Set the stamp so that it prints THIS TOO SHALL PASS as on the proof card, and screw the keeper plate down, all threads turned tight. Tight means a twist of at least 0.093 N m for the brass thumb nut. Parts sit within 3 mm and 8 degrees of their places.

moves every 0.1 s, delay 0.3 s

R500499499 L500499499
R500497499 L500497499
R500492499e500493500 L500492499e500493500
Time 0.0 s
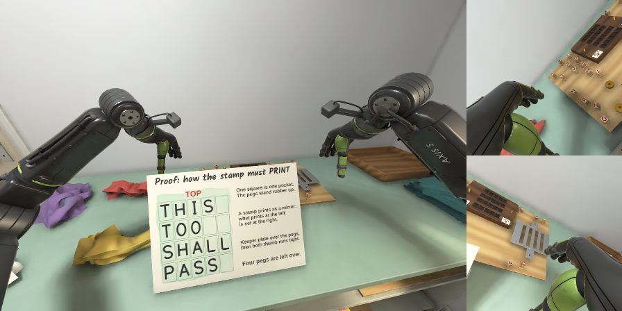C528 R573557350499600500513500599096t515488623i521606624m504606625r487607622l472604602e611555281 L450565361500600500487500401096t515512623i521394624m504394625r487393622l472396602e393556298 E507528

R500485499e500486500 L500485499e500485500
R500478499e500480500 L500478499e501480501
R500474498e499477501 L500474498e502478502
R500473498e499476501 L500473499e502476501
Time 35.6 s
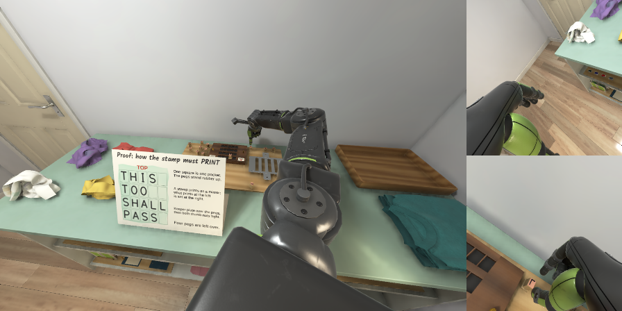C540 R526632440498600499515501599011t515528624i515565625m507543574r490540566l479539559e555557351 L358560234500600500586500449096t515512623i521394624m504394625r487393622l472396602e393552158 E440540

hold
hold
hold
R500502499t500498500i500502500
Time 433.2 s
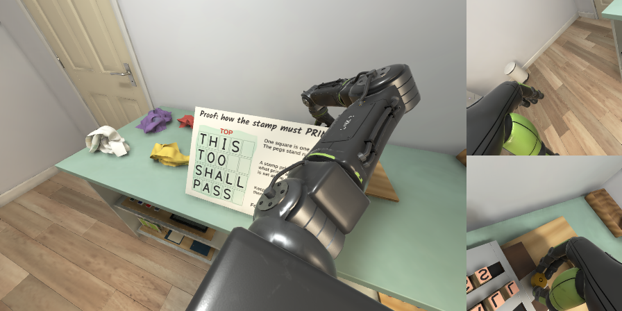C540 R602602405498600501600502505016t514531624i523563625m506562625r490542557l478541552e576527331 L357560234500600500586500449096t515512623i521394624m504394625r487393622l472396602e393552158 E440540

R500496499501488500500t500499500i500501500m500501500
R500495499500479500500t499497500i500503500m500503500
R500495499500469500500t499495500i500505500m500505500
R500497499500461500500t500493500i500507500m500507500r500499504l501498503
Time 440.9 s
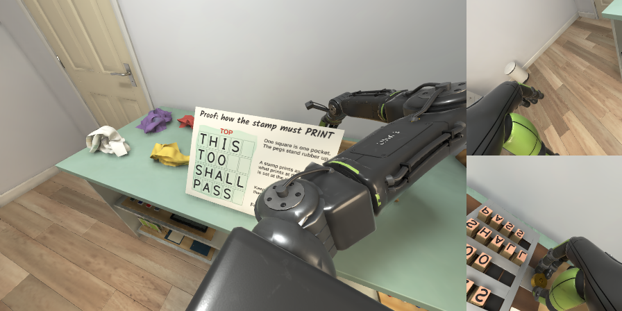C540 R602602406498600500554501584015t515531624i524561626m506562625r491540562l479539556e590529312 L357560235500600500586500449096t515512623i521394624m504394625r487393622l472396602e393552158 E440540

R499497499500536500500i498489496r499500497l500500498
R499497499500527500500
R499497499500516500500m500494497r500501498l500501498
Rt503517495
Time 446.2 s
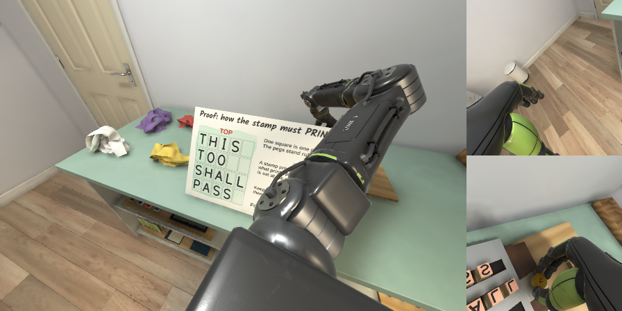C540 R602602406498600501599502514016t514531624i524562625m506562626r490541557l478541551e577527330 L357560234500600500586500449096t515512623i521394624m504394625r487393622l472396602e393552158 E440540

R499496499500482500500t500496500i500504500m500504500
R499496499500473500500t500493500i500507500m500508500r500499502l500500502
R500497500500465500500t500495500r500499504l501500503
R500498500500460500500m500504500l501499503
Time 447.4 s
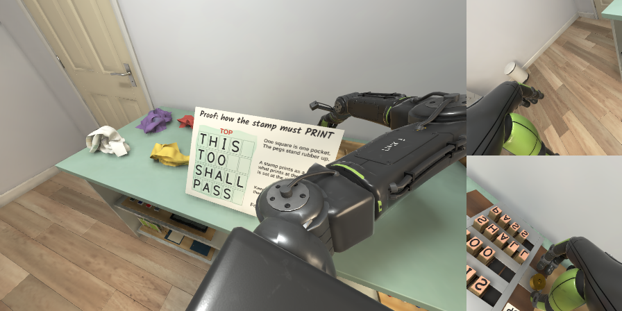C540 R603601407497600501526500597032t515523625i524571626m506570626r490540565l479538558e593535309 L357560235500600500586500449096t515512623i521394624m504394625r487393622l472396602e393552159 E440540

R498501499500471500500
R499501499500478499500
R499499499500488499500
hold
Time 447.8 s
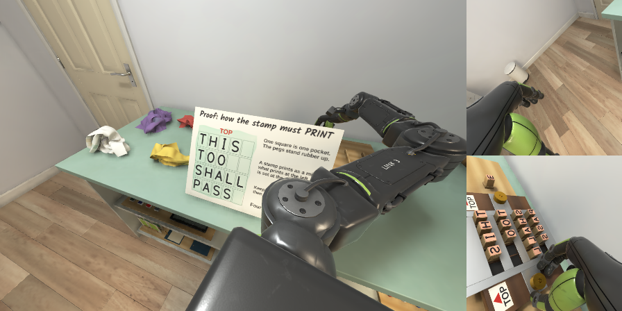C540 R602601407497600500468499595032t515523625i524571626m506570626r490540566l479539559e594553314 L357560235500600500586500449096t515512623i521394624m504394625r487393622l472396602e393552158 E440540

R499499499500500500500
hold
Rt500506500i500494500m500494500
R500498500500502500500
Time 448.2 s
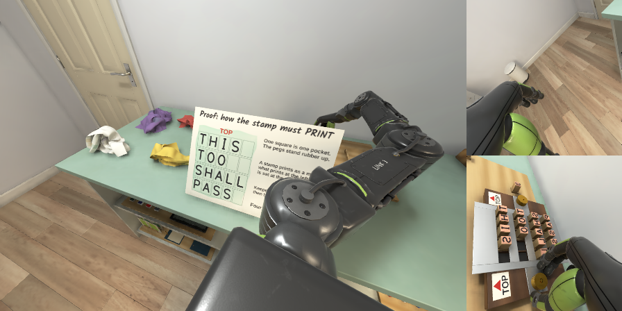C540 R603601406498600500454499589032t515523625i524571626m506570626r490540566l479539559e593555316 L357560235500600500586500449096t515512623i521394624m504394625r487393622l472396602e393552158 E440540

R499498500500505499500i500494500m500494500
R499499500500509499500t500505500i499494500m500494500
R499499499500513500500t500500499i500494500m500494500
R500498499500520500500i500494499m500499499
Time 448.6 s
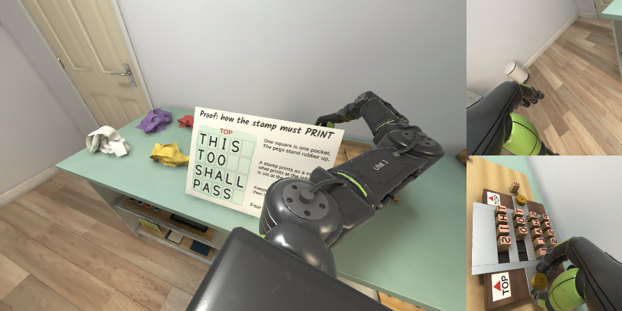C540 R603602407497600500456498590022t515528625i524565626m506565626r490540566l479539559e593555316 L357560235500600500586500449096t515512623i521394624m504394625r487393622l472396602e393552158 E440540

R500499499500528500500t501506499i500497499m500496498
R500499499500535499500t501513497i499496498m500493497r500500498l500500498
R500498499500541499500t502518495i498493497m500490496r500500497l501500497
R500498499500543500500t501518495i498491497
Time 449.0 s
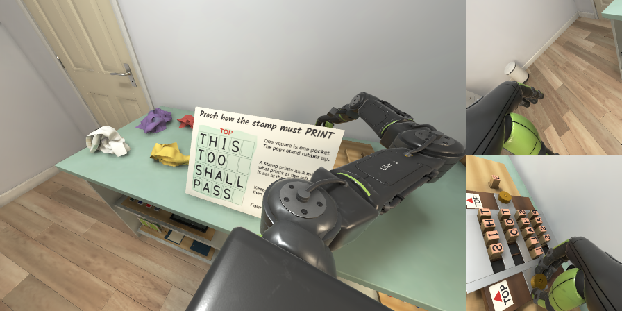C540 R603602407498600500480499598019t515528624i525561626m506563626r490540566l479539559e595551311 L357560235500600500586500449096t515512623i521394624m504394625r487393622l472396602e393552158 E440540

R499497500501543500500t501516495r500500497l501501497
R499497500501544500500r500500497
R499497500501546500500t501516495l500500498
R500497500500545500500r500500497l500500498
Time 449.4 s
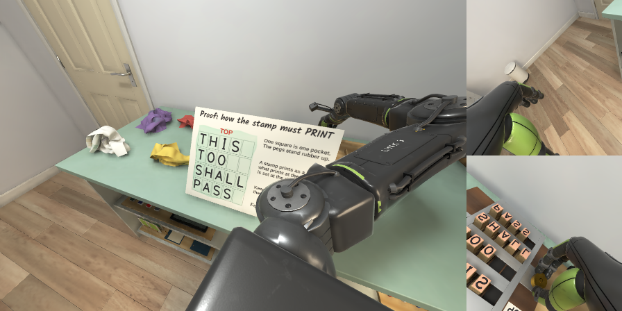C540 R603602406498600500547501588016t515530624i525561625m506562626r491540563l479539556e590530312 L357560235500600500586500449096t515512623i521394624m504394625r487393622l472396602e393552158 E440540

R500497500500542500500
R499498499501535500500
R499498499501527500500t502517495r499501498l500501498
R499497499500517500500
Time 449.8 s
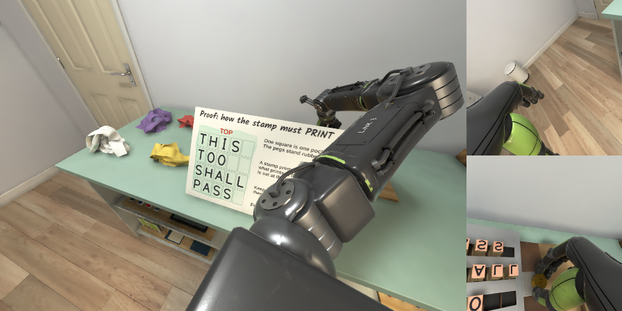C540 R603602406498600500591502540016t515530624i524560625m506562626r491540559l479540553e581525324 L357560235500600500586500449096t515512623i521394624m504394625r487393622l472396602e393552158 E440540

hold
Rr500501499l500501499
hold
Rt502515495i498493497m499491496
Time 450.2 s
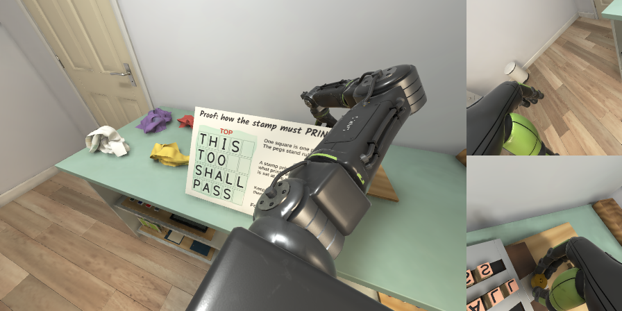C540 R603602406498600501599502514016t514530624i524560625m506562626r490541557l479541552e577527330 L357560234500600500586500449096t515512623i521394624m504394625r487393622l472396602e393552158 E440540

R499497499500499500500t501507498i499497499m500496498
R499497499500497500500t500499500i500501500m500501500r500499500l500499500
R499496499501490500500t500497500i500502500m501503500
R499496499501482500500t500496500i500504500m500504500
R499496499500473500500t500493500i500509500m500508499r500500503l500500502
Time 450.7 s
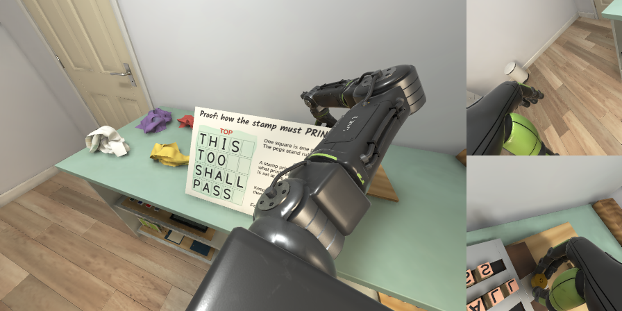C540 R602602406498600501599502517018t514530624i524562625m506563626r490541557l478542551e577527329 L357560234500600500586500449096t515512623i521394624m504394625r487393622l472396602e393552158 E440540

R499497499500465500500t500495500i500507500m500506499r500499504l501499503
R500498499500461500500t501498500r500500507l501498507
R500499499500459500500i499501500l501499505
R499499499500459500500
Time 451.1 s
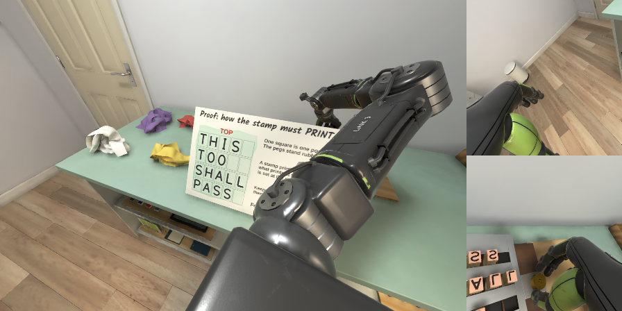C540 R603601407498600501588501547029t514524624i524568625m506569625r490540558l478541552e581525324 L357560234500600500586500449096t515512623i521394624m504394625r487393622l472396602e393552158 E440540

R500499499500462500500m500499500r500500502l500500502
R500499500500463500500r500500502
R499499500500464500500
R499500499500464500500l500500501
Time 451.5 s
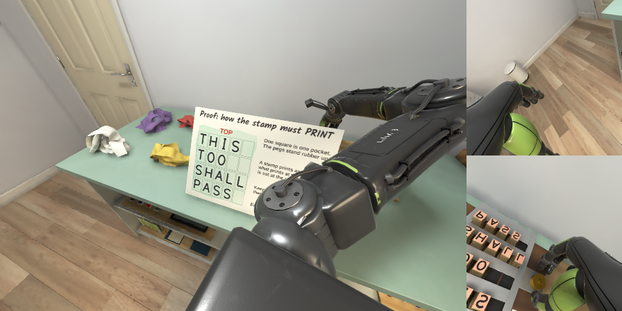C540 R602601407498600501539500592032t515523624i524570625m507571625r490540564l479539558e591531311 L357560235500600500586500449096t515512623i521394624m504394625r487393622l472396602e393552159 E440540

R499501499500464500500
R499501499501466500500
R498501500501471499500
R498500500500479499500
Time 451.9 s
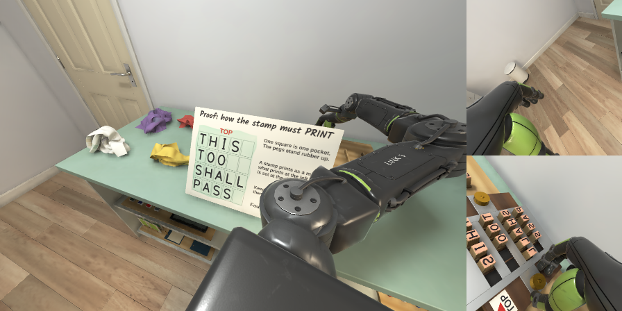C540 R603601407497600500493499600032t515523624i523570625m507570625r490540566l479539559e595544309 L357560235500600500586500449096t515512623i521394624m504394625r487393622l472396602e393552159 E440540

R499499499500488499500
hold
hold
hold
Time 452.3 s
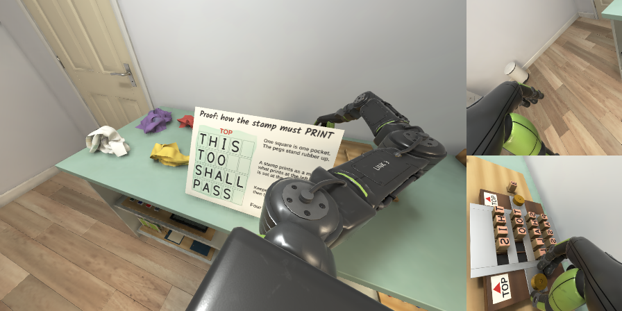C540 R603602407497600501455498589032t515523624i523570625m507570625r490540566l479539560e593555316 L357560235500600500586500449096t515512623i521394624m504394625r487393622l472396602e393552158 E440540

Rt500504500i500495500m500496500
R499499500499502500500
R499499500500505500500t500504500i500495500m500495500
R499499500500509500500t500504500i500495500m500495500
R499498499500513500500i500495500m500495500
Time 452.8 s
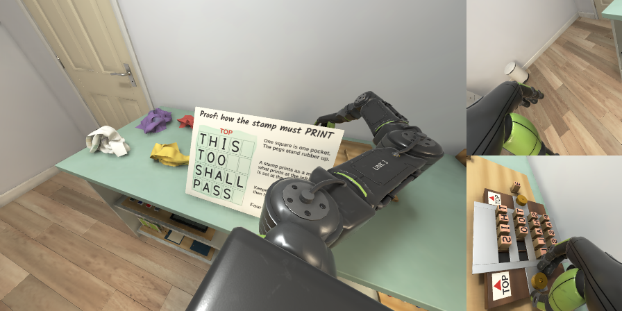C540 R603602407498600501454498589030t515524624i524569625m507569625r490540566l479539560e593555316 L357560235500600500586500449096t515512623i521394624m504394625r487393622l472396602e393552158 E440540

R499498499500519500500t500498500i500494500m500495500
R499498500500526499500t500502499i500498499m500499499
R500498499500534499500t501509498i499497498m499496498r500500498l500500498
R500498499500539500500t501516496i499494497m499494497r500500497l501500497
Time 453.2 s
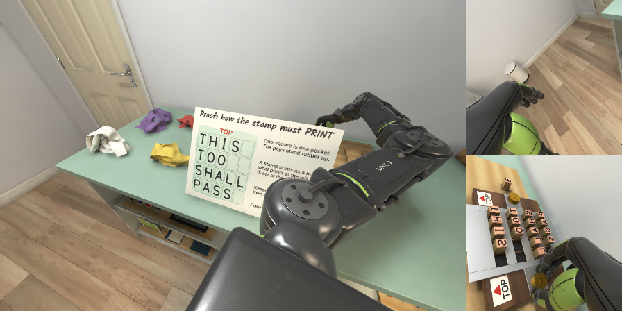C540 R603602407497600501466499594020t515528624i524563626m507563625r490540566l479539560e594553313 L357560235500600500586500449096t515512623i521394624m504394625r487393622l472396602e393552158 E440540

R499498499500540500500t501516496i499492498m499492497
R499498500500540500500i499491498r500500497l501501497
R499498500501543500500t501515496m500491497r500500497
R499497500501546500500i498491497l500500498
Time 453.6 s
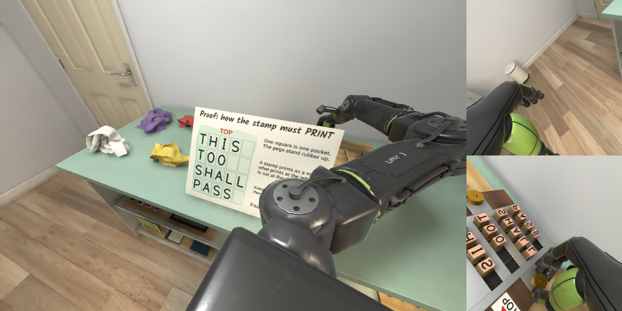C540 R603602407498600500514500599017t515530624i524562625m506563625r490540564l479539558e595540309 L357560235500600500586500449096t515512623i521394624m504394625r487393622l472396602e393552158 E440540

R499497500500544500500m500493497r500500497l500500498
R500498500500540500500
R500498499501532501500r500501497l500501498
R500497499501524501500
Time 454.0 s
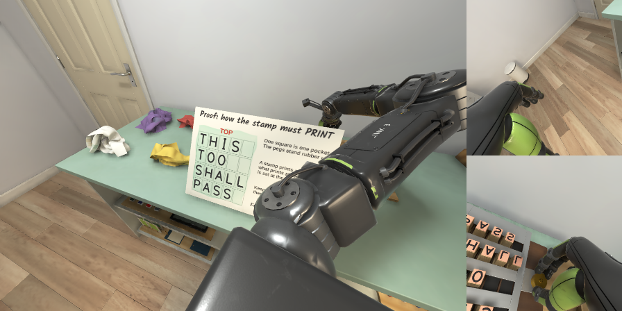C540 R603602407498600500571501570016t515530624i524561625m506562625r490540561l479540555e586525317 L357560235500600500586500449096t515512623i521394624m504394625r487393622l472396602e393552158 E440540

R499497499500514500500
Rt503516495r499501498l500501499
hold
hold
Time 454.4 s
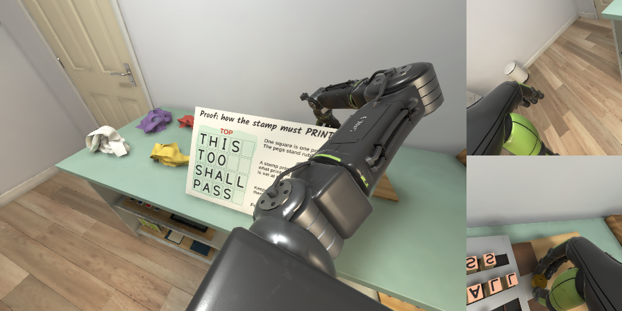C540 R603602407497600501596502528016t514530624i524560625m506561625r490541558l479540553e579526326 L357560235500600500586500449096t515512623i521394624m504394625r487393622l472396602e393552158 E440540

R500497499500498500500t501509498i499495499m500496499
R500497499500495499500t500501500i500499500m500499500r500500501
R499496499500486499500t500498500i500502500m500502500
R499496500500477500500t500496500i500504500m500504500
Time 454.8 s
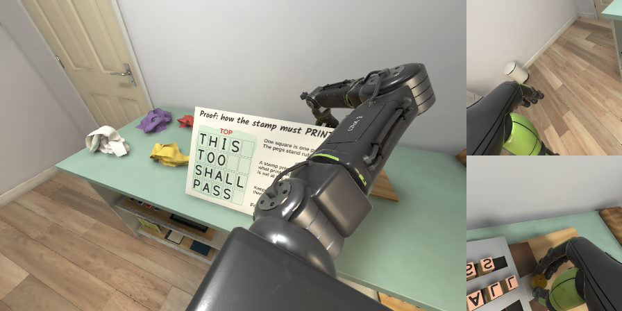C540 R602602406497600501597502525016t514530624i524561625m506562625r490542556l478541552e579526327 L357560234500600500586500449096t515512623i521394624m504394625r487393622l472396602e393552158 E440540

R500495499500467500500t500493499i500509499m500507499r500500502l500499501
R499497499500459500500t500494500i500508500m500507500r500499504
R499498499500459500500t500497500l501497504
R499499499500462501500i499501500m501502500l501499505
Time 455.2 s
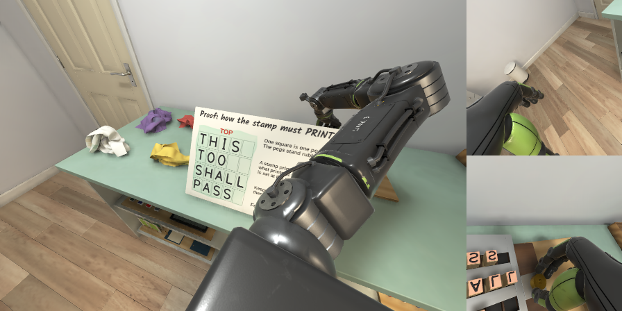C540 R603601407498600501587501549022t514527624i524564626m506565625r490542557l478541552e583524321 L357560234500600500586500449096t515512623i521394624m504394625r487393622l472396602e393552158 E440540

R500499499500464501500t501501500r500500502
R499500499500465500500r500500502l500500503
R499500499501465499500r500500502
R499500500500464500500r500500502l500500502
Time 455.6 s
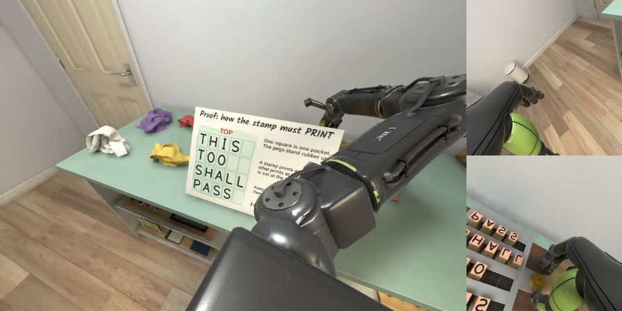C540 R603600407498600500550501587033t514522624i524570625m506571625r490541561l479539555e590529313 L357560235500600500586500449096t515512623i521394624m504394625r487393622l472396602e393552159 E440540

R499500500500463500500r500500502
R498501500500467499500r500500502
R498501499500473499500r500500502
R499500499500483500500
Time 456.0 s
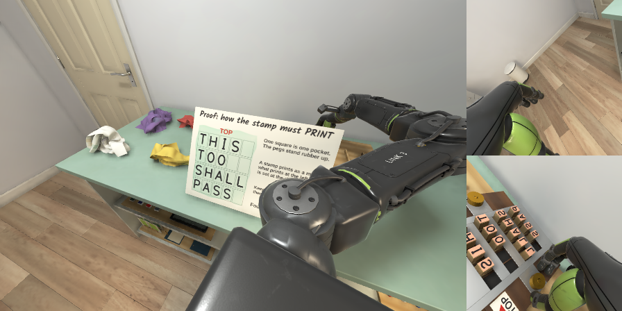C540 R603601407497600500491499600032t515523624i523570625m507571625r490541564l478539559e595549310 L357560235500600500586500449096t515512623i521394624m504394625r487393622l472396602e393552159 E440540

hold
hold
hold
hold
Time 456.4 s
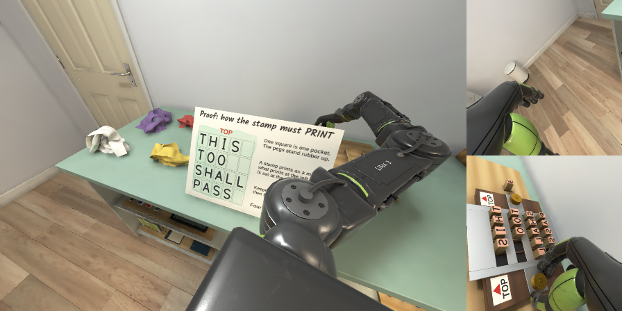C540 R603602407497600501460498591032t515523624i523570625m507571625r490540566l478539559e593554315 L357560235500600500586500449096t515512623i521394624m504394625r487393622l472396602e393552158 E440540

R499499499500501499500t500505500i500496500m500496500
R499499499500503499500
R499498500500505500500i500496500m500496500
R499498500500508500500t500504500i500496500m500496500
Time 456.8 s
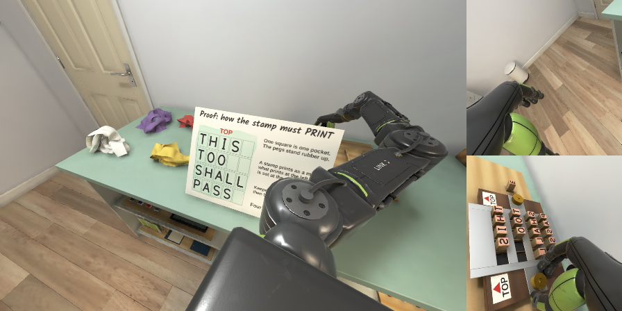C540 R603602407498600501459499591032t515523624i523570625m507571625r490540566l478539559e593554315 L357560235500600500586500449096t515512623i521394624m504394625r487393622l472396602e393552158 E440540

R499499500500513500500t500504500i500496500m500496500
R499499499500520500500i500496500m500495500
R499498499500527499500t500499500i500501500m500495500
R499498499500534499500t500502500i500499500m500499500
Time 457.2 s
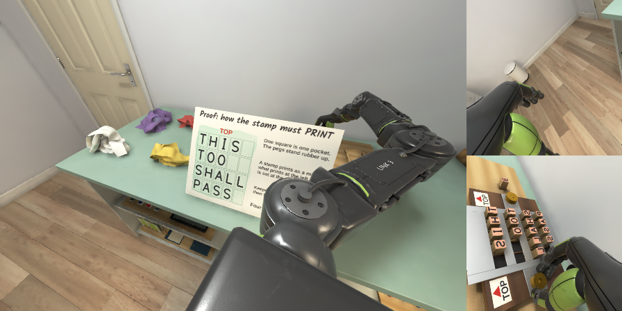C540 R603602407498600500472499596020t515529624i524564625m506564625r490540566l478539559e595552312 L357560235500600500586500449096t515512623i521394624m504394625r487393622l472396602e393552158 E440540

R499498500500539500500t501508498i499496499m500498499r500500499l501500499
R499498500500540500500t502515496i499492498m499495497r500500497l501500497
R498499500501541500500t502517494i499491497m499493496
R498498501501544500500r500500497
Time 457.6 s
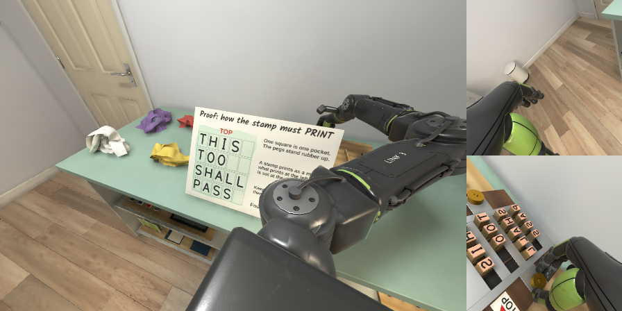C540 R603601407498600500521501598018t514530625i524564626m507562625r490540566l479539559e594538309 L357560235500600500586500449096t515512623i521394624m504394625r487393622l472396602e393552158 E440540

R499498501501545500500t503516495i498491497m500494498r500500497l500500498
R499498501501543500500l501500498
R499497500501540500500t504517495r500500497l501501498
R499497500500532500500r500500497l500501498
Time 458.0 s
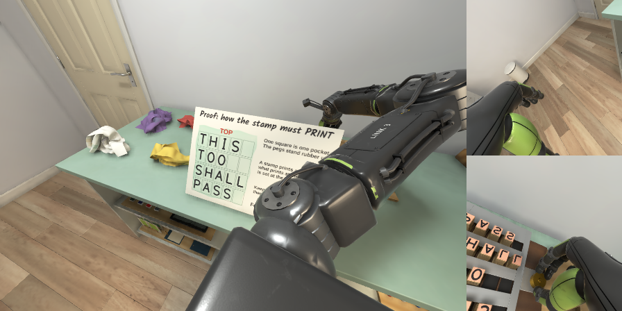C540 R603602407498600500570501572015t513531624i524562625m506561624r490540563l479539556e587526316 L357560235500600500586500449096t515512623i521394624m504394625r487393622l472396602e393552159 E440540

R500498500500523501500
R500498500500513501500r500501497l500500498
R499497500500505500500
Rl500501498
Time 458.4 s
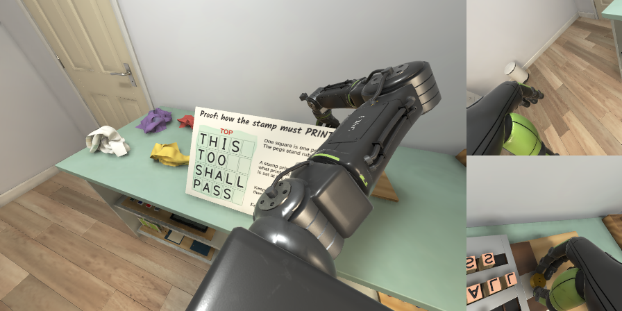C540 R603602406498600501596501527015t513531624i523562625m506561624r490540559l479540554e579525327 L357560235500600500586500449096t515512623i521394624m504394625r487393622l472396602e393552158 E440540

hold
Rt503513496i499493498m500496498r500501499
R500497500500498501500t501504499i500498499m500499499r500501500l500499501
R500497500501496501500t500499500i500501500m500501500r500500501
R499497499501489500500t500497500i500503500m500503500r500499501
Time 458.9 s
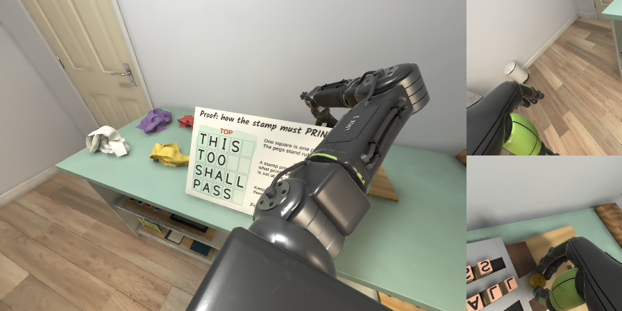C540 R603602407498600500598501519015t513531624i523563625m506561625r490541557l478541551e577527329 L357560235500600500586500449096t515512623i521394624m504394625r487393622l472396602e393552158 E440540

R499496499500481500500t500495500i500505500m500505500
R499496500500472500500t501494500i500507500m500508500r500500503l501499503
R500497500500465500500i500504500r500500504l501499504
R500499500500461501500t501498500m500504501r500499503l500500503
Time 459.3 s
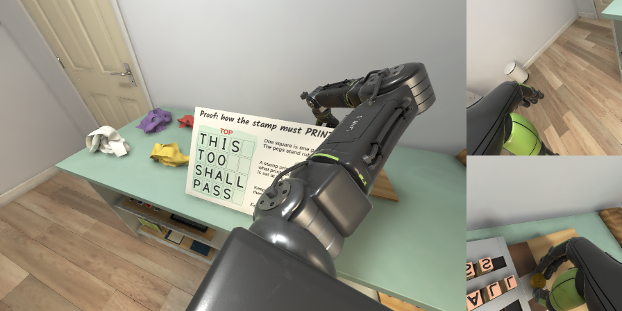C540 R603601407498600501596502528019t513529624i523564625m506562625r490541557l478540552e579526327 L357560235500600500586500449096t515512623i521394624m504394625r487393622l472396602e393552158 E440540

R499499500500459501500r500500502l500500502
R499499499501460500500r500500502l500500502
R500499499501463500500r500500502
R500499499500464500500r500500502l500500502
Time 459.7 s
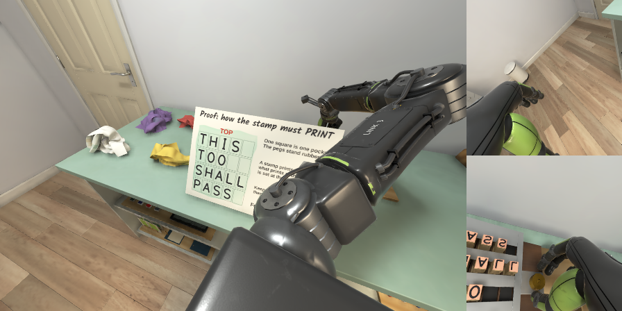C540 R603601407497600500570502571031t514523624i523570625m506570625r491541561l479539556e586525317 L357560235500600500586500449096t515512623i521394624m504394625r487393622l472396602e393552158 E440540

R499499499500464500500r500500502
R499500500501465500500l500500502
R499501500501467499500r499500502
R498501499500471499500
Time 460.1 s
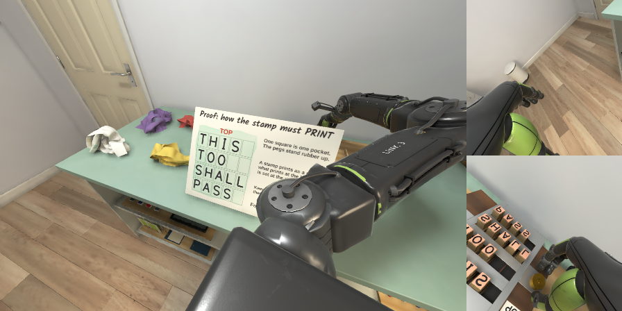C540 R603601407497600500520500598032t514523624i523570625m506571625r491540563l478539558e594538309 L357560235500600500586500449096t515512623i521394624m504394625r487393622l472396602e393552159 E440540

R498501499500477499500r500500501
R499500499500485500500l501500500
R499499499500494500500
hold
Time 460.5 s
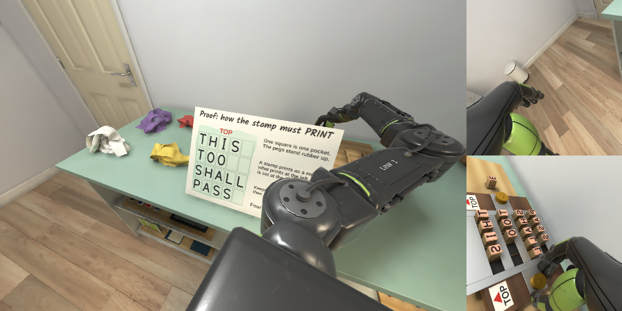C540 R603601407497600501472498596032t514523624i523570625m506571625r490540566l478539560e594552312 L357559235500600500586500449096t515512623i521394624m504394625r487393622l472396602e393552158 E440540

hold
Rm500498500
R499499500500501499500t501504500i500496500m500495500
R499499500500503499500m500495500
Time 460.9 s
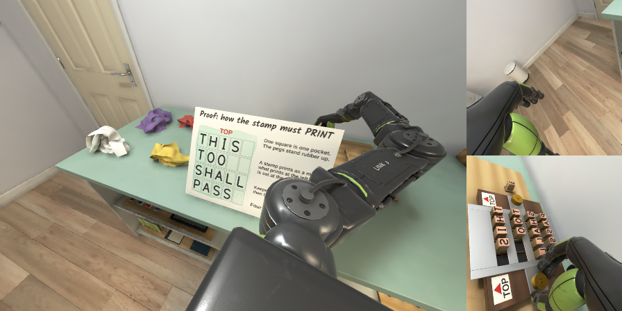C540 R603602407497600501459498591032t514523624i523570625m506571625r490541566l479539560e593554315 L357560235500600500586500449096t515512623i521394624m504394625r487393622l472396602e393552158 E440540

R499498500500507500500t500504500i500496500m500495500
R500498499500510500500t500503500i500496500m500495500
R500499499500516500500t500503500i500496500m500495500
R499499500500523500500t500503500i500495500m500494500
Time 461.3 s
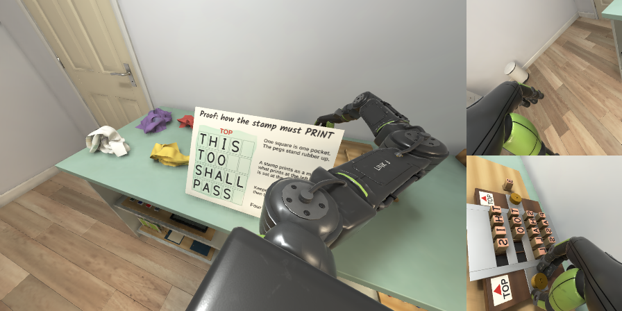C540 R603602407498600501462498593024t515527624i523567625m506566625r490541566l479539560e593554315 L357560235500600500586500449096t515512623i521394624m504394625r487393622l472396602e393552158 E440540

R499498500500530499500t500499500i500499500m500499499
R499498499500536499500t501505499i500498499m500497498l500500499
R499498499500539500500t502512497i499496498m500495497r500500497l500500497
R499498499500540501500t502517495i499493498m500492497
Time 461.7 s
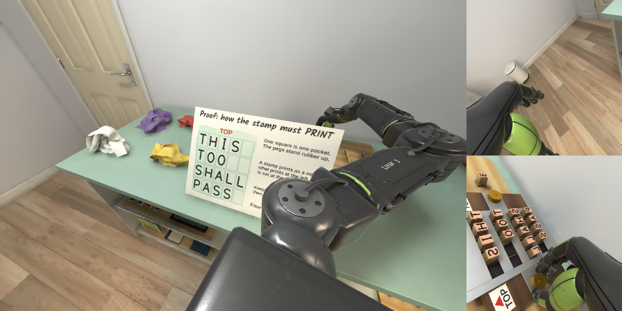C540 R603602407497600501491499600019t515528624i524563626m506561626r490541566l479539560e595550310 L357560235500600500586500449096t515512623i521394624m504394625r487393622l472396602e393552158 E440540

R498498500500542501500i499492498r500500497l501500497
R498497501500545500500i499491498m499492497r500500497l501501498
R498497501500545500500l501501498
R499497501501542500500t502516495r500500497l500500498
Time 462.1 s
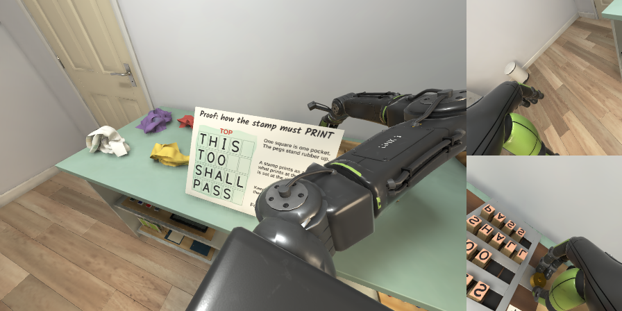C540 R603602407497600500548501588016t515531624i524563625m506561625r490540563l479539557e591532311 L357560235500600500586500449096t515512623i521394624m504394625r487393622l472396602e393552158 E440540

R499497500501537500500t503516495r500500497l500500498
R499497500500529500500
R499497500500519501500r499501497l500501498
R499497499500509501500
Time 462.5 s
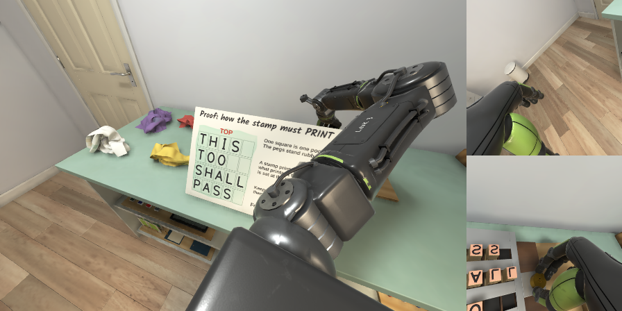C540 R603602407498600501593502536016t514530624i524562625m505560625r491540560l479540554e580525325 L357560235500600500586500449096t515512623i521394624m504394625r487393622l472396602e393552158 E440540

hold
Ri498492497r500501499l500501499
hold
Rt501509498i499495499m500496499
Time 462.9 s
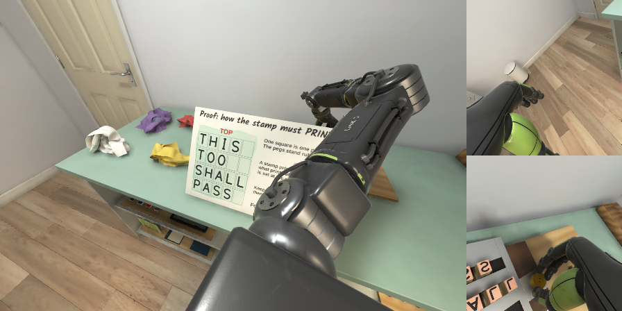C540 R603602407498600501598502519016t515530624i524562625m505560625r490541557l479541552e578527329 L357560234500600500586500449096t515512623i521394624m504394625r487393622l472396602e393552158 E440540

R499497500500498500500t500501500i501499500m500499500r500499500l500499501
R499497500500493499500t500498500i501502500m500502500
R499496500500486499500t500496500i500504500m500504500
R499496500500477500500t500493500i500508500m500509500r500500502l501500501
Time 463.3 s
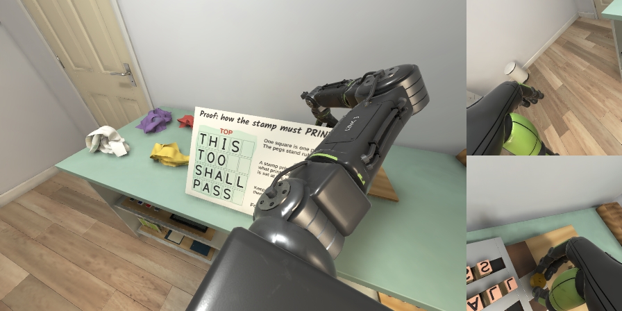C540 R603602407497600501598502520017t515530624i524563626m505561626r490542556l478542551e578527329 L357560234500600500586500449096t515512623i521394624m504394625r487393622l472396602e393552158 E440540

R499497500500468501500m500509500r500499502l500500502
R500497500500463500500t500498500i500503500m501505500r500500505l501499505
R500498499501460500500r500500504
R499499499501459501500r500500503l500500503
